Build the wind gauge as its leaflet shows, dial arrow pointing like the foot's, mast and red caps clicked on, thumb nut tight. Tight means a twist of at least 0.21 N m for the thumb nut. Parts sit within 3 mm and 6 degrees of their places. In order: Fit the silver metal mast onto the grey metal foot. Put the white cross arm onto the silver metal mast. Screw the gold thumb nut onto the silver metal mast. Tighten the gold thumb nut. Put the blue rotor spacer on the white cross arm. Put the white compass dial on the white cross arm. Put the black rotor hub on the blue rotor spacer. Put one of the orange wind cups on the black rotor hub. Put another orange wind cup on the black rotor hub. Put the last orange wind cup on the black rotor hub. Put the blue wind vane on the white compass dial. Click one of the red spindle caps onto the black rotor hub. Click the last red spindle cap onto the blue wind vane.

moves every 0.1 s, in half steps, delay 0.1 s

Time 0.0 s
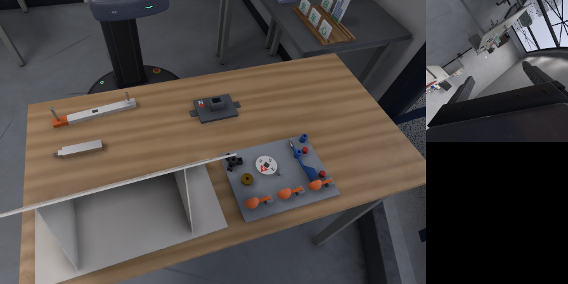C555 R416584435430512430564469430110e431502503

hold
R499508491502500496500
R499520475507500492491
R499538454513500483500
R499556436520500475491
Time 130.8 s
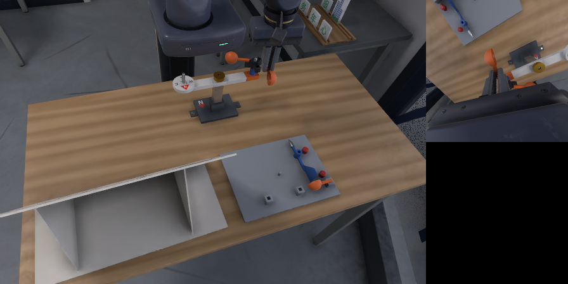C555 R543617392505600499402504483007e505505446

R489512529500480500500
R493518516
R496514505
R498508501
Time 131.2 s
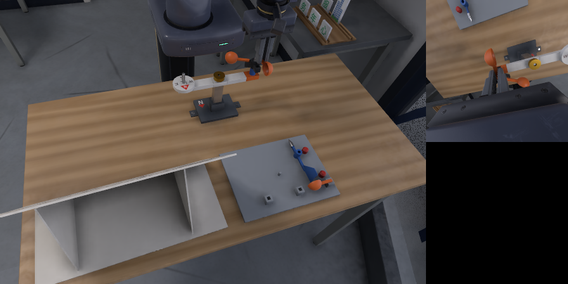C555 R541619399505600499405504468007e503503450

hold
hold
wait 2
R498504501
R498506501
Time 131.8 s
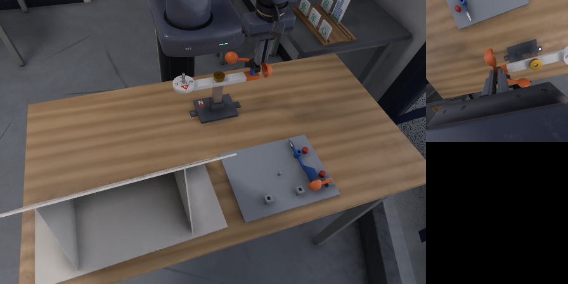C555 R541620399505600499405504468007e503503450

R498508501
R497510499
R497510499
R500510500
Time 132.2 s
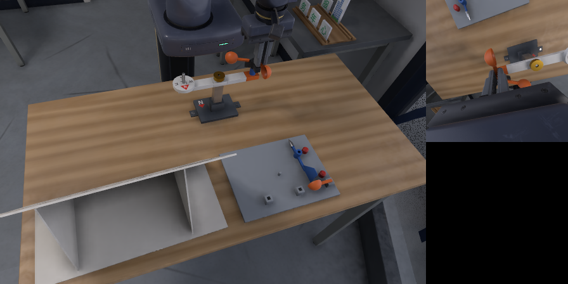C555 R540622399505600499405504468007e504504448

R500510500
R500510500
R498508501
R498506501
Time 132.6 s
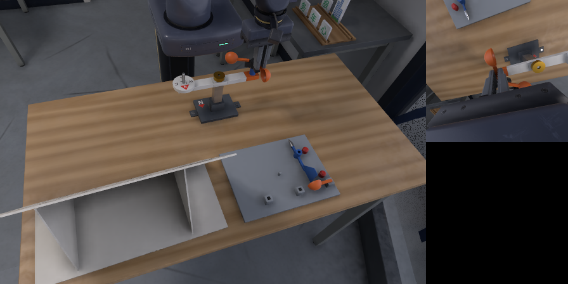C555 R541624399505600499405504468007e505504447

hold
hold
hold
R498500501500500500510
hold
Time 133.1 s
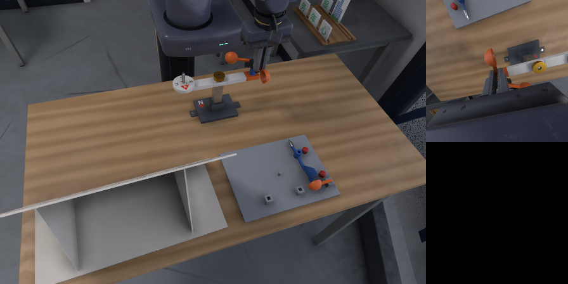C555 R541625399505600499405504468007e505505446

hold
hold
hold
hold
R499484498500498500505
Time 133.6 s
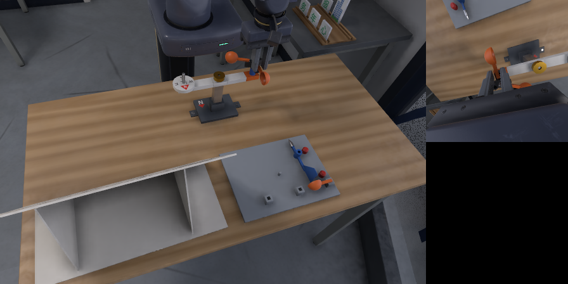C555 R541625399504600499405504468017e505505446

R501466497
R506448490500492500500
R513444479500484500500
R523458464500474500500
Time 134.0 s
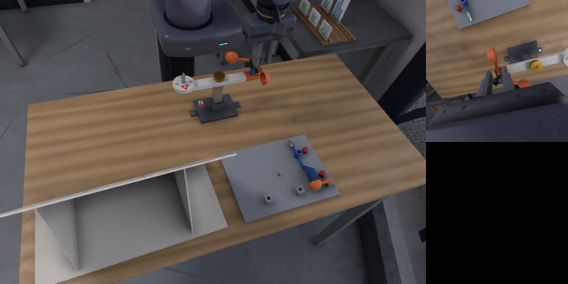C555 R541619398504600499406504465022e503503450

R532478451498468501500
R538492446498464501500
R539498445498462501500
R538504446498462501500
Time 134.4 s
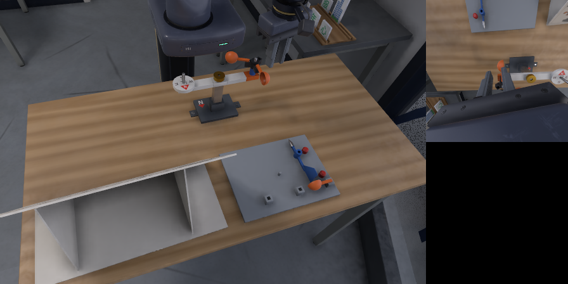C555 R548613388504600500417503445022e506505445

R538506446498462501500
R538512446498462501500
R538518446498462501500
R538524446498464501500
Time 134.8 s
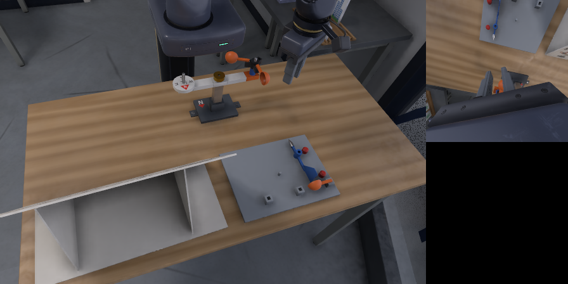C555 R557614377503600500436502423022e514511435

R538526446498464501500
R538532446498462501500
R536536447498462501500
R536540447500462500500
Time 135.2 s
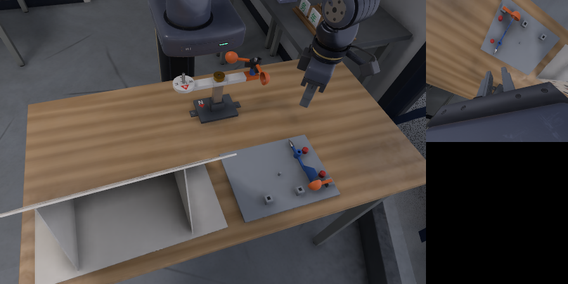C555 R565620365502600500460501408022e522519423

R536544447500462500500
R537550444497462499500
R538550446497464499500
R538552446498464501500
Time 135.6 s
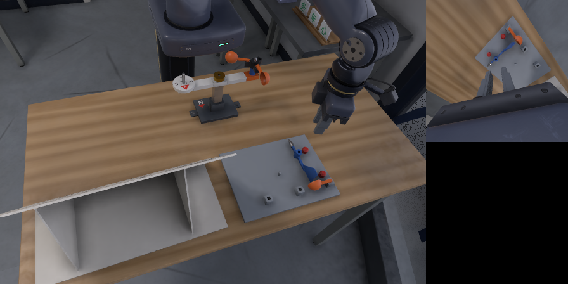C555 R574630353501600501487501401022e529532413

R536554447498462501500
R536556447499462498500
R534554450499466498500
R526542462498474501500
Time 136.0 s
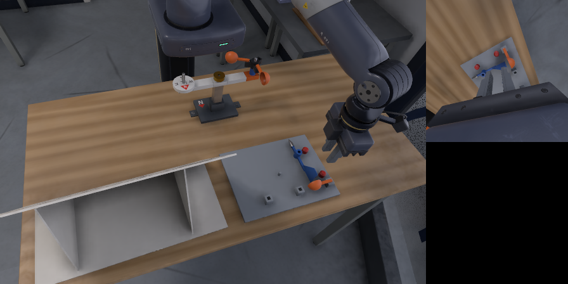C555 R583642341501600501515501401022e536550403

R517528474498480501500
R509514488
R501504497499498498500
hold
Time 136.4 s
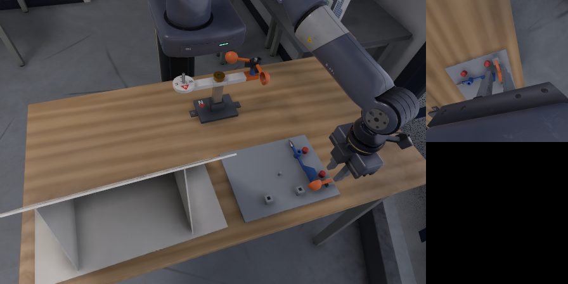C555 R587649334500600501530501405022e540563398

hold
hold
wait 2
R497496502
hold
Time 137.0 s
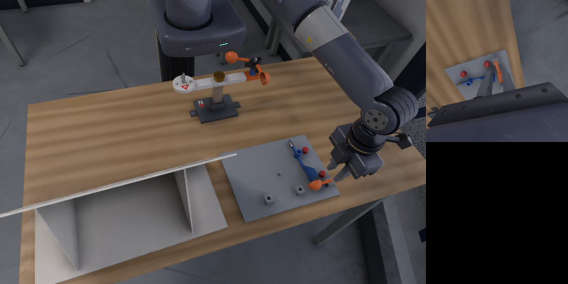C555 R587649334501600500530500405022e540563399

hold
hold
R498512501
R498528501
R498538501499498498500
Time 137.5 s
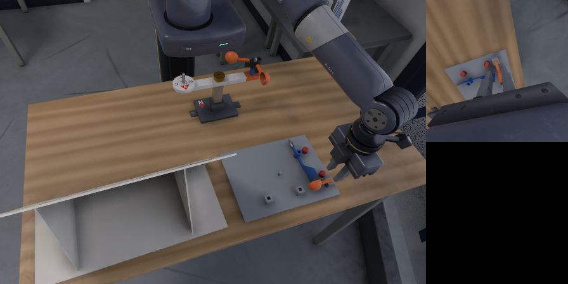C555 R587650334501600500530500405022e540563398

R498540501499498498494
R498532501
R498526501
R498512501
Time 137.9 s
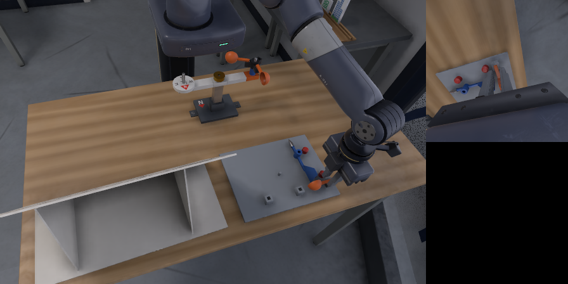C555 R587658334501600500531500405016e540567397

hold
hold
R498498501500500500484
hold
hold
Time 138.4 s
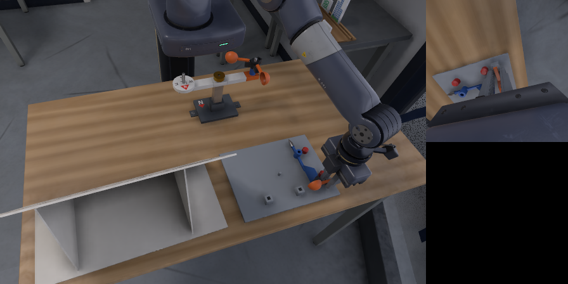C555 R587660334501600500531500405015e541568397

hold
hold
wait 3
R498490501
R498480501
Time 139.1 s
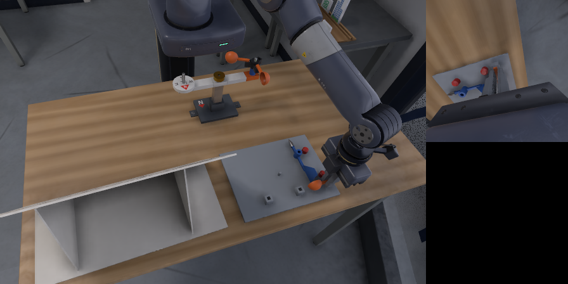C555 R587660334501600500531500405007e541568397

R498462504500502500500
R496444505500504500500
R492428514500512500500
R485424525502522499500
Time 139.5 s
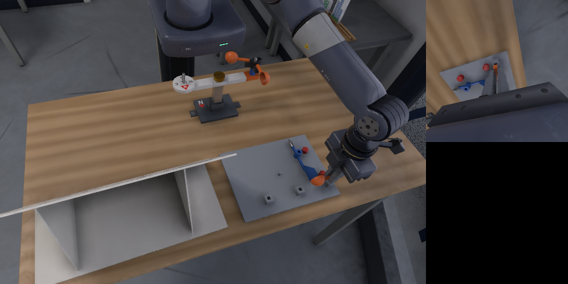C555 R587653335501600500529500404007e540564398

R480428533502530499500
R476434537502536499500
R477440539501538502500
R477440539501538502500
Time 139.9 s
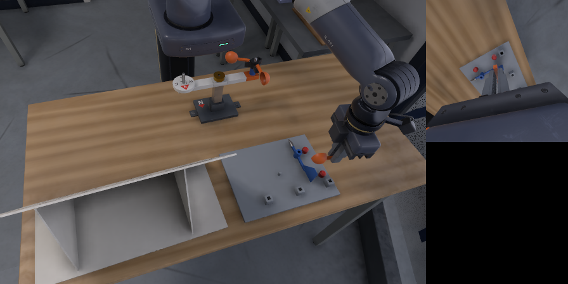C555 R583638341502600500509500400007e536548404

R477446539502538499500
R475450540502538499500
R475458540503538501500
R478464541503538501500
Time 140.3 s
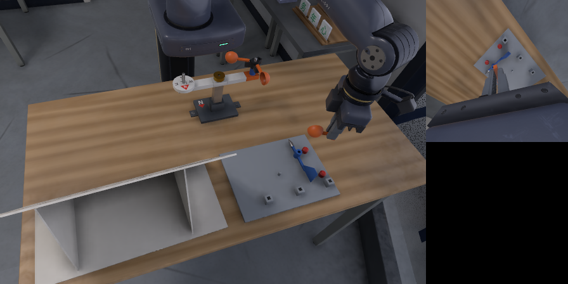C555 R578626349502600500480501402007e531535411

R478470541500538500500
R477472539500536500500
R475476540503536501500
R475478540503538501500
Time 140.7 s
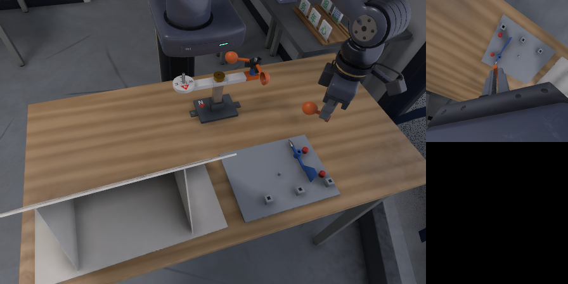C555 R574620358502600500453501412007e527525418

R477482539502538499500
R477484539500538500500
R475488540501538502500
R477490539503536501500
